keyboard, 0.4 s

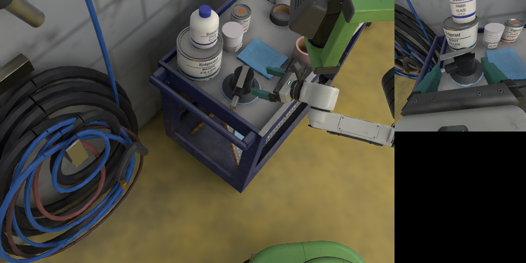R 246 1074 767, -74 41 54, 57 -4 82, 94. Camera 1915, 2 88 47, 100 -2 0

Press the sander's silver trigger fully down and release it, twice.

> a16 r13 s1 k7 q6 l13 x49
